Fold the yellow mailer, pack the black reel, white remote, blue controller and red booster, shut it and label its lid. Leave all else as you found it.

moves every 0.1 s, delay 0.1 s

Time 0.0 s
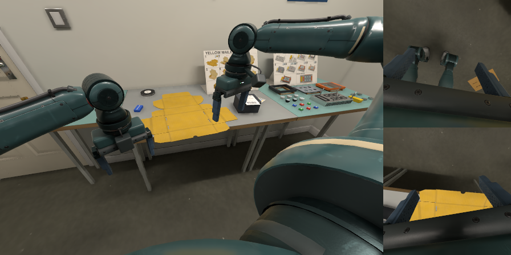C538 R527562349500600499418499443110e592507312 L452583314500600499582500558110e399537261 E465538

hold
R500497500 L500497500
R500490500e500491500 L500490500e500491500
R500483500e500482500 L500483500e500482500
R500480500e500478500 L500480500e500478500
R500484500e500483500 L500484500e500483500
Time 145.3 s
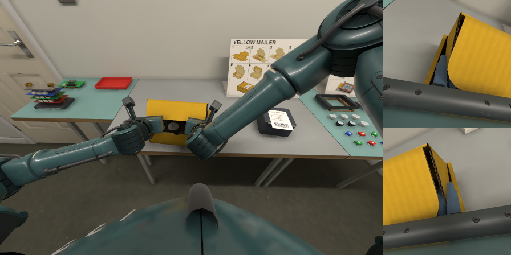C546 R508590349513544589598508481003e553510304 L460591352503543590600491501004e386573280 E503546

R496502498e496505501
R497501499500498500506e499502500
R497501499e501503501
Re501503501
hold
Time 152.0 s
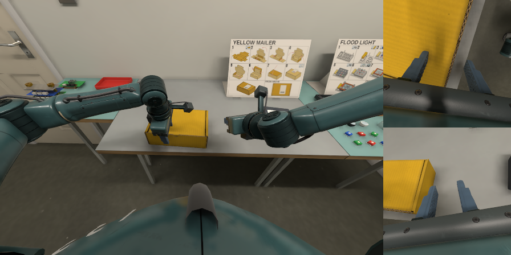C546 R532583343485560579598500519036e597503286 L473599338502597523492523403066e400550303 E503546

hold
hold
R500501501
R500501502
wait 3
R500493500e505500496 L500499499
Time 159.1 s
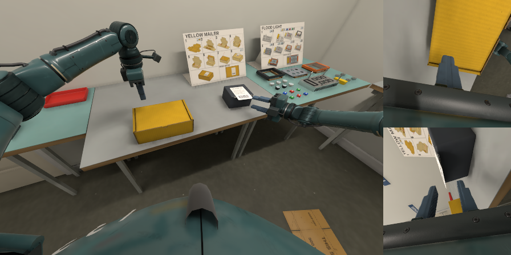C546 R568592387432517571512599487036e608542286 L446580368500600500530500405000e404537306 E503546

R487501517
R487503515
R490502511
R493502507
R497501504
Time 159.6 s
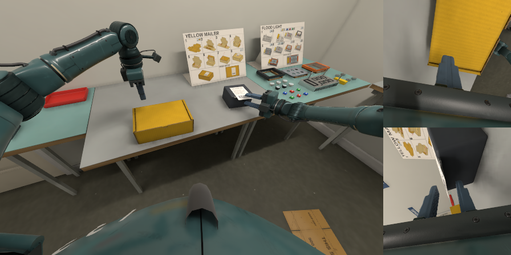C546 R562593395432517571512599487032e602544292 L446580368500600500530500405000e404537306 E503546

hold
hold
R500500500500500500468
hold
hold
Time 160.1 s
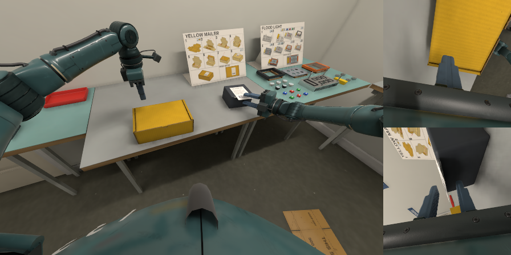C546 R561593396432517572511599487030e600545293 L446580368500600500530500405000e404537306 E503546

hold
hold
hold
hold
hold
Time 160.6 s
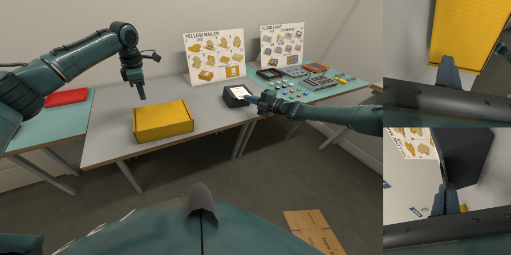C546 R561592396432516572510599488002e601545293 L446580368500600500530500405000e404537306 E503546

R501500497
R501495494
R502488490
R503479488
R501475487500500499500
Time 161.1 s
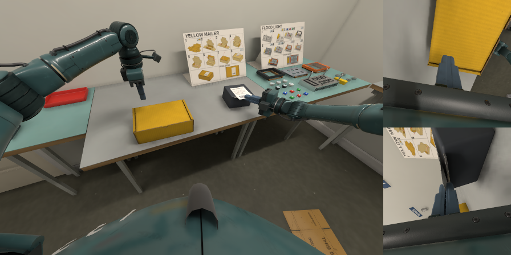C546 R561589394432517572511599487000e603542290 L446580368500600500530500405000e404537306 E503546

R496477486
R484483484501499500500
R469490483501498500500
R456496482501498501500
R449499481501498501500
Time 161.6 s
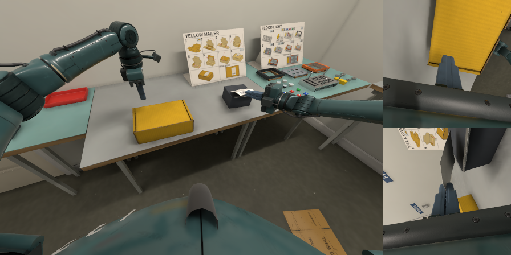C546 R555580386432517571512599488000e610535284 L446580368500600500530500405000e404537306 E503546

R445501479501498501500
R446500480501498501500
R454501483501498501500
R463500487502498501500
R467500489
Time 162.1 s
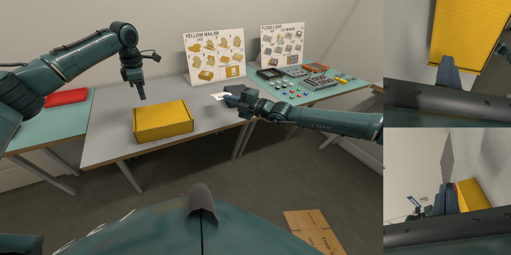C546 R531580377430515570511599489000e611546283 L446580368500600500530500405000e404537306 E503546

R467499488501498501500
R473500490501499501500
R478498493e483548490
R481500494501501501500e482537493
R477498493e480532495
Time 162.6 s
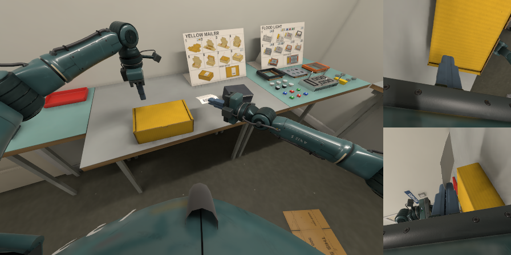C546 R514581371428514568510599490000e604571279 L446580368500600500530500405000e404537306 E503546

R466500488501499501500 L503500501
R454500484502499501500 L508501502
R447500482502499502500 L517503505
R447500482501499502500e452535495 L526505508
R447500481501499502500e453527496 L534506510
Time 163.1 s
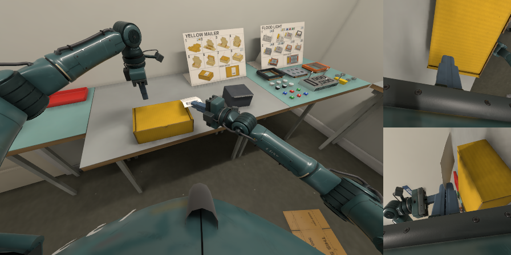C546 R494581364426511567508599493000e588590276 L450580369500600500530500405000e407537307 E503546

R449500482501499501500e451524493 L535505510
R458500485501499501500e455521490 L528504509500501500500
R471500490e467514491 L520503506
R485501495 L511502504
hold
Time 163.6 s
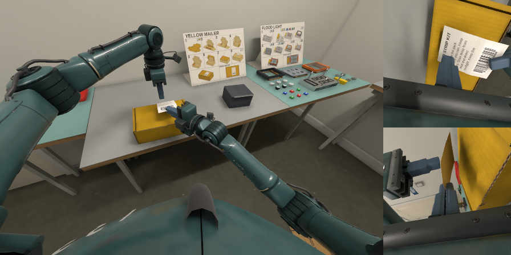C546 R471582356425509565507600494000e565602272 L464583373500600500529500404000e422537312 E503546

hold
hold
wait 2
R500500499
hold
hold
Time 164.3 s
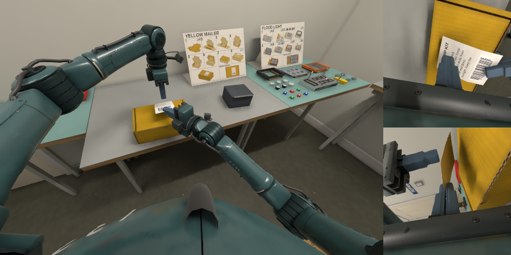C546 R469582355425509565507600494000e564602272 L465583374500600500529500404000e423537312 E503546

hold
R501503500 L500504500
R501507500e499503496 L500509500
R501514501500499500500e498504493 L500516500
R502517501 L500521500
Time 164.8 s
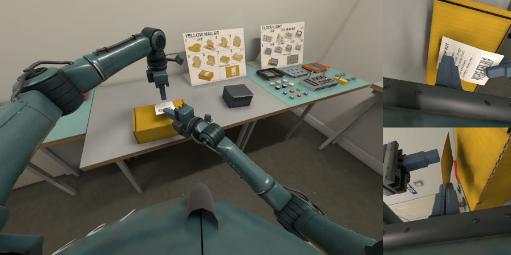C546 R470584355425509565507600494000e564603271 L465585374500600500529500404000e422538312 E503546

R502516502 L500523500
R502514501 L500522500
R501509501 L500519500
L500515500
L500511500
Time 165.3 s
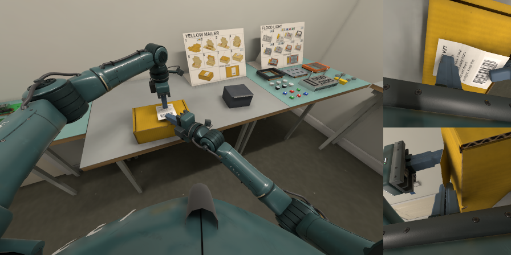C546 R471590356424508565506600494000e564604269 L465596374500600500529500404000e422543312 E503546

R499500500500499500513 L500511501
hold
R500501500500500499500 L500511501
hold
R500502500
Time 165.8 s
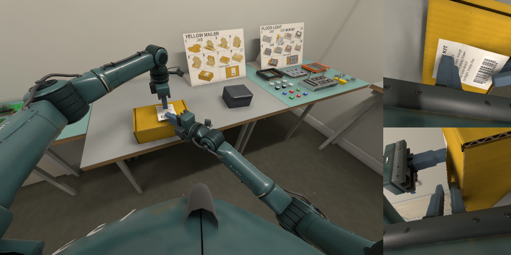C546 R471590356424508565506600495013e565604270 L465596374500600500529500404000e422544313 E503546

R504501497
R510499493
R519496488500500500503 L500510501
R526493486500500500510 L500508500
R534492490e536494491 L500503499
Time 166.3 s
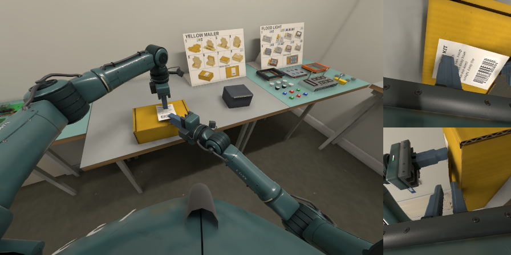C546 R476589352424508565507600495020e568605267 L465596374500600500529500404000e422544313 E503546

R540492496500500500509 L501497495
R547491504 L504494487
R549490510500499500511 L506493481
R549491517e554457514 L505499482
R544493521500499500513e550449517 L504506487
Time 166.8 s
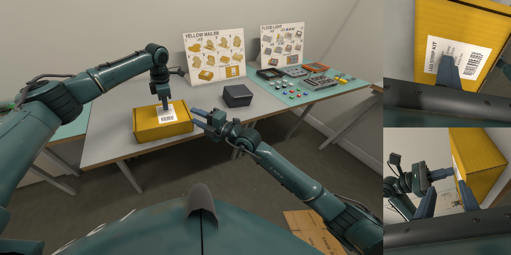C546 R499584352424509565507600495043e590597264 L467594368500600500529500404000e419544311 E503546

R534495519e536455515 L502508493
R521497513 L500505498
R514499509499499500500 L499504500
R510498508 L499505500
R514499510e516447519 L499506500
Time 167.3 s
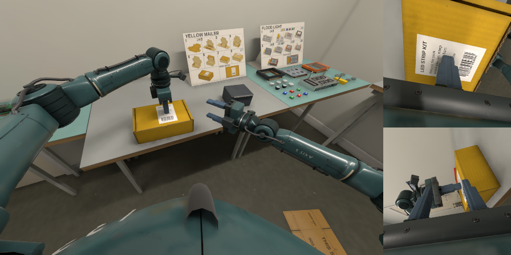C546 R512582360424508564506600495054e607576272 L468596366500600500529500404000e417545311 E503546

R514500509500500500511e512447519 L499508500
R525498516e509446516 L499509500
R532499521499500499522e504452513 L499510500
R533497522e501461510
R524498516499500499509e500477505 L499508500
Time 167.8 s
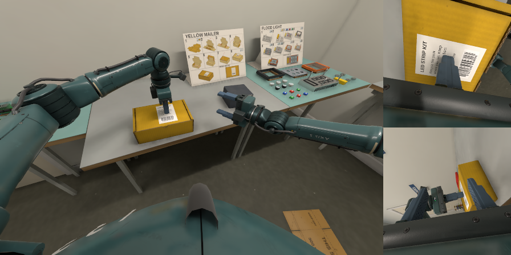C546 R525579369424508565506600495076e612550280 L468596366500600501529500404000e417546311 E503546

R512500509e499490503 L500504499
R505501505499500500500e499495502 L501498497
Re500500500 L502494490
L505492482
L506497481
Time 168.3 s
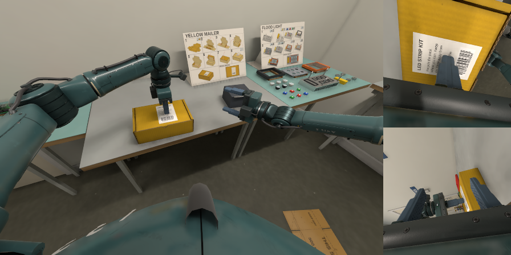C546 R530579371424509565506600494081e613543281 L469595363500600500529500404000e416545310 E503546

L505505485
L502510491
L501511496e498502499
L501509499
L501509500500500500500
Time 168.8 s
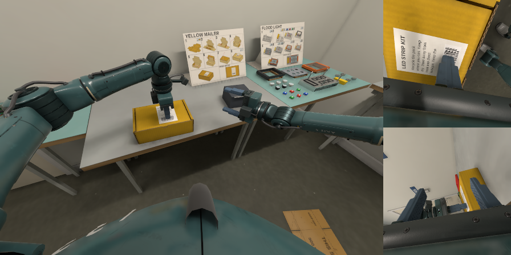C546 R530579371424509565507600494081e613544281 L470597358500600500529500404000e413547309 E503546

hold
hold
L500510500499500500500
hold
hold
R500501502
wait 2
L501508500
R500501502 L501503500
R500500503 L500495500
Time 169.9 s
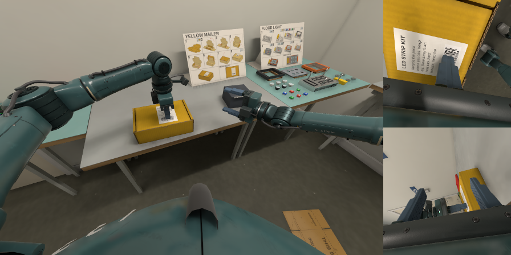C546 R530579372424509565507600494081e612544281 L470596358500600501530501404000e413546309 E503546

R500499504 L498481498500500500500
R500497503 L493469496501500500500
R500497503 L481469492503500501500
R501498504 L469477487505500501500
R501498505 L460482482506500502500
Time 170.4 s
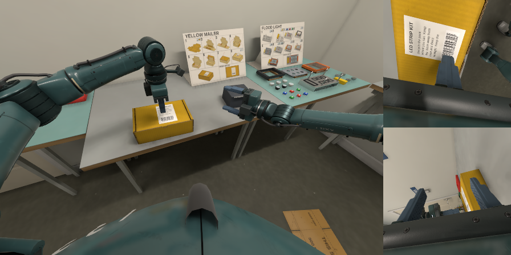C546 R530578373424509565507600494081e612543282 L465585355499600503529503405000e409542308 E503546

R501497505 L456485480507500502526e456491475
R501497504 L454486479507500502500
R501498504 L454487479507500503540
R500497504 L454487479507500503533
R500497504 L455487480507500503538
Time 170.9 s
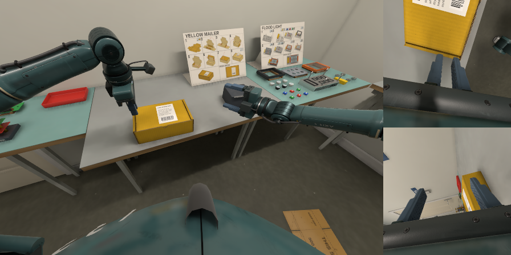C546 R531576375424509565507600494081e611541283 L445578346496599515529515406017e387538294 E503546

R501497504 L459488481506500502500
R501498504 L466489484505500502535
L478493490
L488497495501500501500
hold
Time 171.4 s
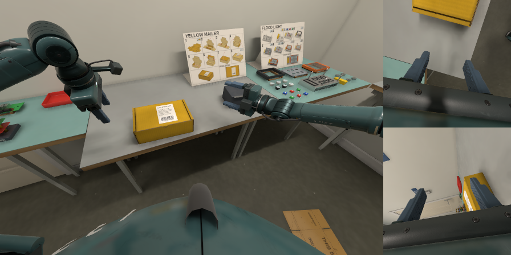C546 R531575377424509565507600495081e610540285 L426572337493597525528526408067e373537278 E503546

L499500500
hold
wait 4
R500499499
hold
hold
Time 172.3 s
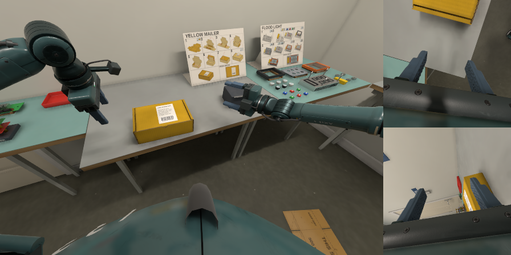C546 R531575377424509565507600494081e610540284 L425572337492597525528526408070e372537277 E503546

hold
hold
hold
hold
hold
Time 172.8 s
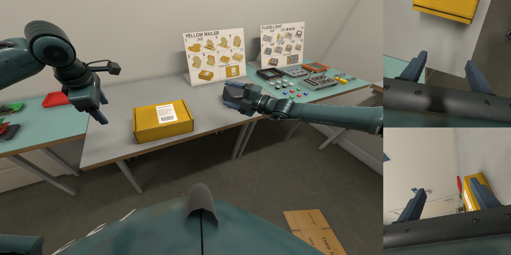C546 R531575377424509565507600494081e610540284 L425572337492597525528526408070e372537277 E503546

hold
hold
hold
hold
hold
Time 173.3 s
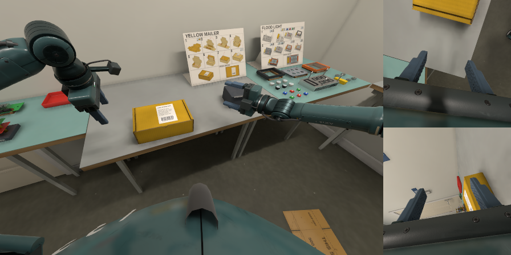C546 R531575377424509565507600494081e610540284 L425572337492597525528526408070e372537277 E503546

done
